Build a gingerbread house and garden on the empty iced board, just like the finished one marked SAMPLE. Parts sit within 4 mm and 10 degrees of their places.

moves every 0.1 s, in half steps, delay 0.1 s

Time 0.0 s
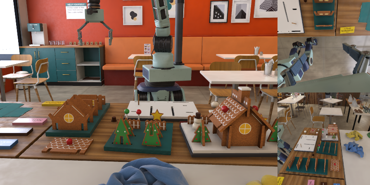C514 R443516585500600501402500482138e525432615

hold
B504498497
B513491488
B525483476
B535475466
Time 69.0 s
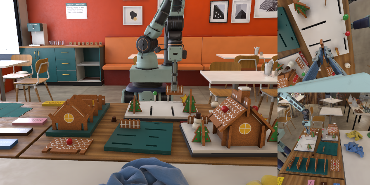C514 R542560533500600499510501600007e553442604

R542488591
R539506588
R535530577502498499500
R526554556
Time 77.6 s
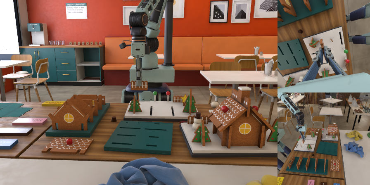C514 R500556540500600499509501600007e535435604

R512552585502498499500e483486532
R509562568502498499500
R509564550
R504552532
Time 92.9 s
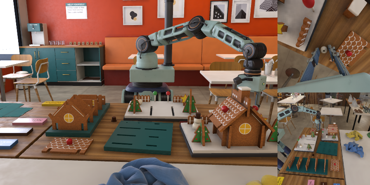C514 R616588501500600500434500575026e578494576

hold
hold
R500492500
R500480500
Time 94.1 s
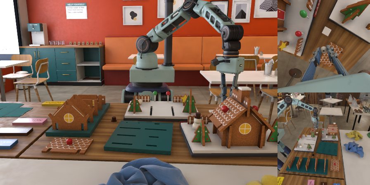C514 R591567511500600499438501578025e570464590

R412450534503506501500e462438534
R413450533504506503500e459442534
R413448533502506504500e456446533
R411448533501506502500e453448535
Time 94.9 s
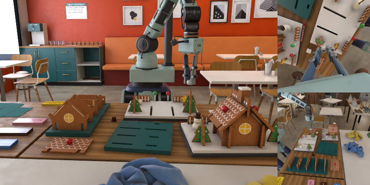C514 R554551525500600499445501583025e552442604

R404520536501506502500
R404522536501506502500
R402522537501506502500
R402522537501506502500
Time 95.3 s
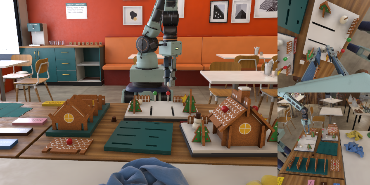C514 R532555533500600499449501586025e543437606

R404522536500506500500
R404522536500506500500
R408522536501506502500
R415520532501506502500e482502487
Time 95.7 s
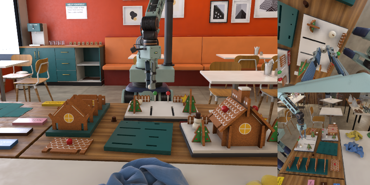C514 R511560542501600499452501588025e534434606

R434520525501504502500
R458522516501504502500
R481516508
R493508504
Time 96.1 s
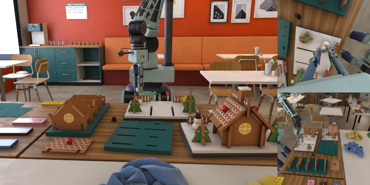C514 R499565547501600500456500590025e531435603

hold
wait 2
R504504507
R507508512502500499500
R505508509
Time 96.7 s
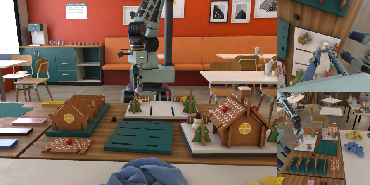C514 R499566547500600500455500590025e531435602

R501508502
R500510500
R500512500
R500522500
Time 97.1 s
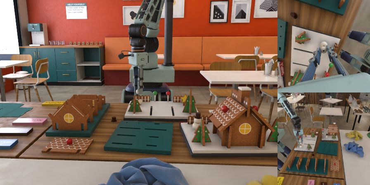C514 R499568548501600501455500590025e531436601

R500532500
R500534500
R498528501
R498516501
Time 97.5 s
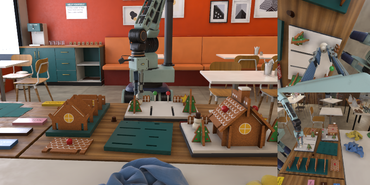C514 R499574548501600501455499590025e532438596

hold
hold
R500504500500500500519
hold
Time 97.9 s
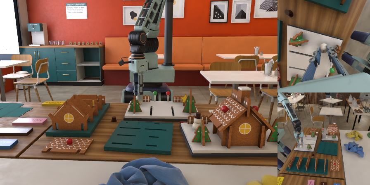C514 R499575549501600501456500590025e532439595

hold
hold
R500498500
hold
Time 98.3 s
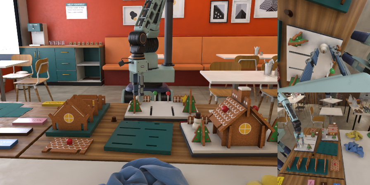C514 R499576549501600500456500590044e532439595

R502484499
R502458499
R492440486
R476440463
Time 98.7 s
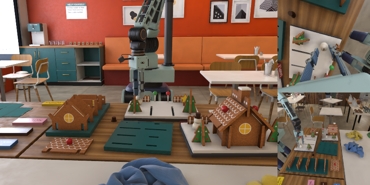C514 R499568547501600500455500590044e531436600

R459446438500500500492
R448458421
R443482415
R445512416e496550413
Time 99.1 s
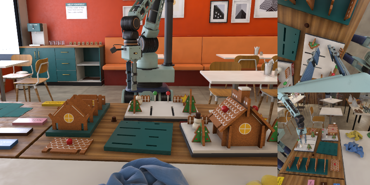C514 R488559532501600500456500590036e529440592

R448540421
R454562427
R455572433
R459570438
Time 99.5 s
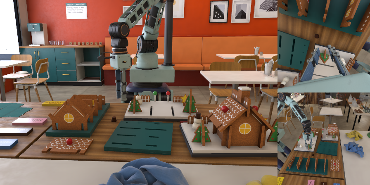C514 R479569517501600501456499590036e527450576

R469558451496500502500
R478546469
R490528485
R497510495
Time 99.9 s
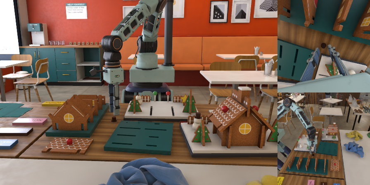C514 R473580508500600501456499590036e521462564

hold
hold
hold
R498516501
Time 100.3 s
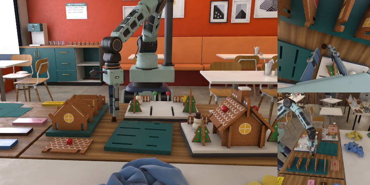C514 R472581508500600500456500590036e521463564

R496532502
R496534502
R498524501
R502512499500500500500
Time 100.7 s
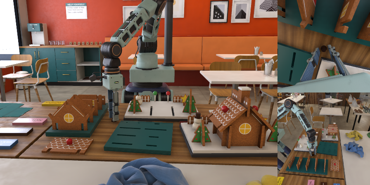C514 R472587508500600500456500590036e520466561

hold
R500500500
R500500500500500500464
R500500500
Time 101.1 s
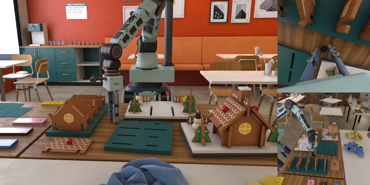C514 R472588508500600500456500590036e520466561

hold
hold
hold
hold
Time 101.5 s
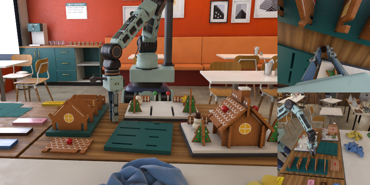C514 R472588508500600500456500590022e520466561

R500498500
R500486500
R501472502
R508460511
R516454525
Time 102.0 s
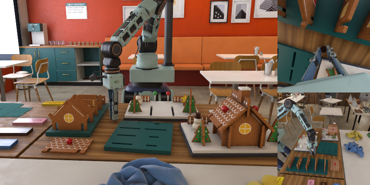C514 R472585508500600500456500590021e520465562

R525444541e528454544
R535438552
R540434558
R540436560
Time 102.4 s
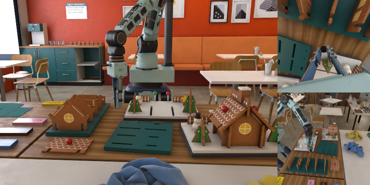C514 R478573516500600499456501590021e525454572

R540446565
R545458571
R550482575
R551502577
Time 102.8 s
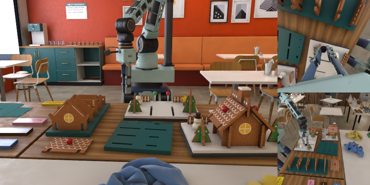C514 R488560533500600499456501590021e530439594

R545514571
R540516560e505480543
R526516540
R513516520
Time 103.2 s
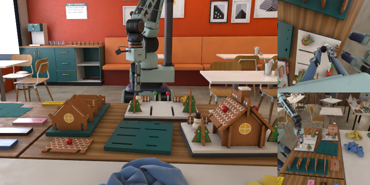C514 R498563547500600499456500590021e530434604

R507510508
R502504504
hold
hold
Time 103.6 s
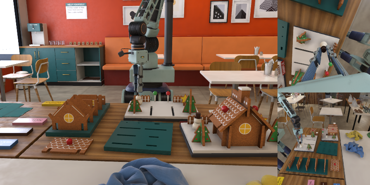C514 R499565549500600500456500590021e530434604

R503504496
R504510495502500499500
R502514499
R500518500
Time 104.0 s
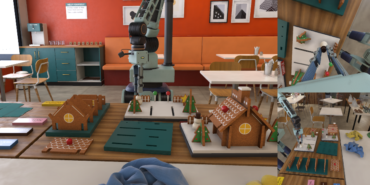C514 R499566548500600501456499590021e531435602

R500518500
R498518501
R500512500
hold
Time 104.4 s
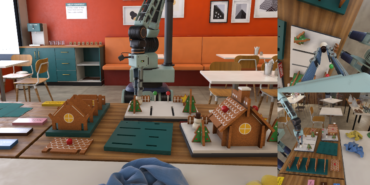C514 R499570548501600501456499590021e532437599

hold
hold
R500502500500500500514
hold
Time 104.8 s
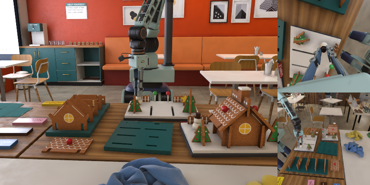C514 R499570548500600501456500590022e532437599

hold
hold
R500486500
R500464500
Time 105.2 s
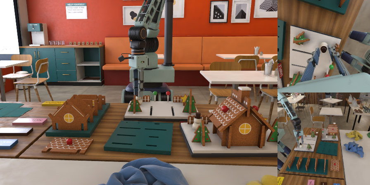C514 R499570548500600501456499590036e532437599

R485456497500504500500
R457468492500512500500
R429484486500518500489
R414494483502522499500
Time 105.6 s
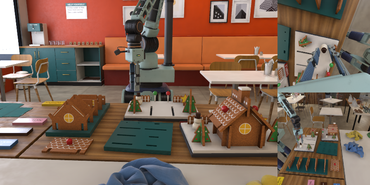C514 R491562547500600500463500593033e528435601

R404498482500524500500
R405500481499522503500e482526446
R405498483499522503500e479528445
R404498482498524501500
